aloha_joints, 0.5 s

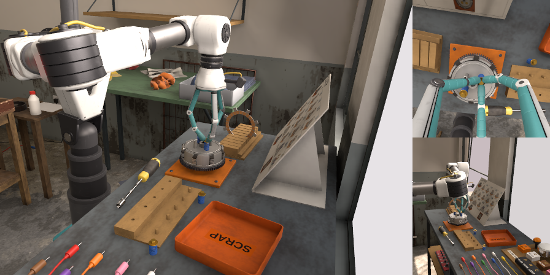R joints 104 31 -86 117 101 -95 -165, 510 -27 115, 0 0 -100, -31 -95 0, 6, tips 0 -8 198, 8 5 198, -9 6 199. Torso joints 290. Base. Camera 848 -803 482, -37 84 -40, 91 42 4
[1.813, 0.535, -1.498, 2.038, 1.758, -1.652, -2.880, 0.04, 0.000, -0.008, 0.198, 0.008, 0.005, 0.198, -0.009, 0.006, 0.199, 0.290, 0.000, 0.000, 0.000]

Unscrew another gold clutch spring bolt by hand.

[1.882, 0.535, -1.563, 2.037, 1.794, -1.599, -1.790, 0.10, 0.000, -0.015, 0.200, 0.014, 0.008, 0.200, -0.013, 0.007, 0.200, 0.290, 0.000, 0.000, 0.000]
